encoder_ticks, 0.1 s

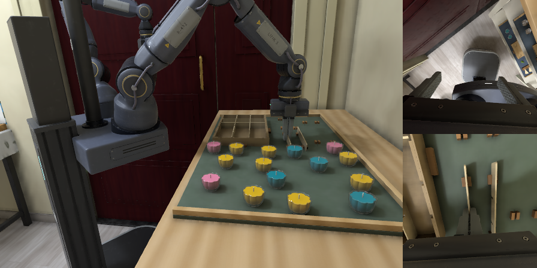R joints 35 34 -3 90 -20 46 -64, 421 -491 876, 0 0 -100, 64 -77 0, 1. L joints -32 -2 -7 117 -19 75 32, 308 162 1097, 0 0 -100, 0 -100 0, 110. Torso joints 536. Base. Camera -286 -938 1166, 59 74 -32, 77 -63 -5
2444,2430,2018,3068,1820,2573,1319,1,1681,2028,1970,3377,1832,2898,2413,110,536,0,0,2048

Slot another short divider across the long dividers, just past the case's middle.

2438,2406,2020,3068,1823,2598,1320,0,1681,2028,1970,3378,1832,2898,2413,110,536,0,0,2048
